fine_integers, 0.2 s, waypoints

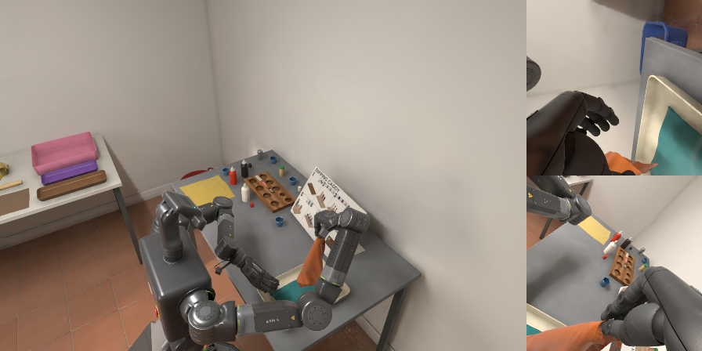R 523 -117 368, -1 19 -98, -1 98 19, 0, tips 15 39 126, 22 50 126, 4 50 126, -13 47 121, -28 49 110. L 336 -65 153, 75 -13 -64, 17 99 -1, 59, tips 15 -10 124, 21 -84 125, 4 -84 125, -12 -84 122, -27 -87 109. Base. Camera -76 -811 1281, 38 72 -58, 87 -49 -2
52307,-11721,36758,119,-31215,-3005,0,1463,3944,12591,2199,5009,12557,422,4988,12633,-1296,4716,12119,-2792,4916,10963,33635,-6507,15314,1928,22629,-968,5935,1462,-956,12411,2137,-8361,12537,410,-8421,12492,-1206,-8410,12190,-2713,-8679,10922,0,0,0

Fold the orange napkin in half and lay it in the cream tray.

52027,-11521,38468,116,-31223,-3219,0,1646,5880,11906,2000,3955,12153,465,4504,12395,-1290,4738,12157,-2775,4968,10960,33620,-6503,15319,1929,22629,-966,5977,1467,-931,12409,2130,-8302,12537,413,-8442,12495,-1202,-8430,12192,-2702,-8677,10923,0,6,0
